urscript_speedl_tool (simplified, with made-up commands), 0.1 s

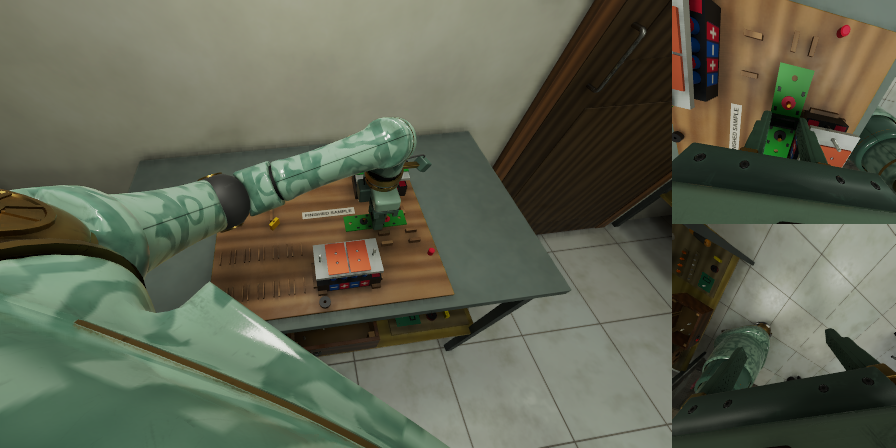R 526 464 -54, 0 100 0, 84 0 -54, 110. L 89 509 378, 1 100 2, 13 2 -99, 35. Base. Head 32 55. Camera 608, 0 82 58, 100 0 0

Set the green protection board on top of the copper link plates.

right: speedl(in_tool([0.000, 0.000, 0.000, 0.00, 0.00, 0.00]), a=5)
right: rq_move(0)
left: speedl(in_tool([-0.154, 0.161, -0.085, 0.00, 0.00, 0.00]), a=5)
left: rq_move(255)
set_base([0.000, 0.000, 0.00])
set_head([0.00, 0.00])
